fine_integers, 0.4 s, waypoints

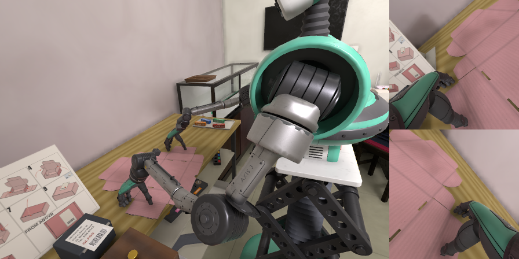R 626 -133 20, -9 -5 -99, 96 26 -10, 90, tips 15 -5 125, 21 98 125, 4 102 125, -12 100 122, -28 98 106. L 534 263 20, -12 0 -99, -97 -19 12, 89, tips 15 5 124, 21 -98 125, 4 -100 125, -12 -99 122, -28 -98 106. Base. Camera 12 623 563, 49 -77 -41, -86 -49 -10
62612,-13299,1953,-18860,-24585,1524,8995,1495,-470,12469,2105,9819,12519,401,10231,12491,-1244,9958,12167,-2787,9762,10586,53410,26279,2033,23658,-19457,-1435,8913,1537,519,12416,2097,-9834,12532,403,-9955,12503,-1237,-9934,12155,-2787,-9766,10584,0,0,0

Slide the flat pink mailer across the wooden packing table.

58051,-16081,1949,-19577,-23760,1603,8952,1508,-512,12387,2100,9823,12516,378,10195,12567,-1251,10014,12170,-2816,9903,10560,51507,23946,1981,23007,-20152,-1548,8878,1546,535,12412,2092,-9799,12538,396,-9853,12443,-1245,-9974,12163,-2814,-9906,10558,-2,-5,0
